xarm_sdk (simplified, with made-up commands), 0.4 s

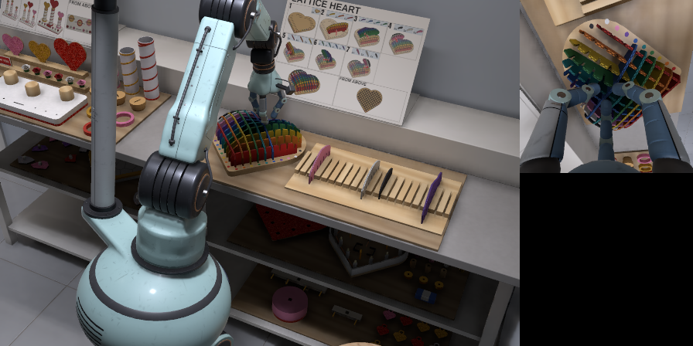R 442 292 901, 5 -3 -100, -94 32 -6, 22, tips 0 -19 147, 16 9 146, -17 10 146. Base. Camera -546 -914 1906, 49 62 -61, 78 -62 0
arm.set_servo_cartesian([442.4, 292.5, 901.4, -176.5, -0.7, -109.0])
arm.set_gripper_position(133)
arm.move_thumb(0.0, -19.1, 146.5)
arm.move_index(16.2, 9.3, 146.4)
arm.move_middle(-17.0, 9.5, 146.3)
base.move(0.0, 0.0, 0.0)

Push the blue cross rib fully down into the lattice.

arm.set_servo_cartesian([441.9, 293.0, 885.8, -176.4, -0.6, -109.0])
arm.move_index(15.7, 9.5, 146.3)
arm.move_middle(-17.0, 9.3, 146.4)
base.move(-0.1, 0.0, 0.0)
